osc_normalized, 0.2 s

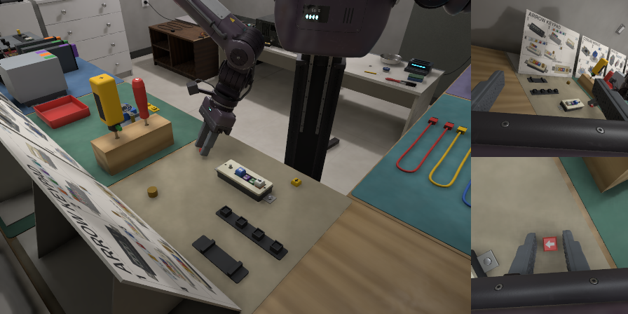R 371 -268 19, 28 -36 -89, -78 -62 1, 32. L 528 300 272, 44 -90 -7, -82 -43 39, 110. Camera 1012 -11 501, -77 -20 -60, -25 97 0

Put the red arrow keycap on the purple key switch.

[0.000, 0.000, 0.000, 0.000, 0.000, 0.000, 0.88, 0.000, 0.000, 0.000, 0.000, 0.000, 0.000, -1.00]
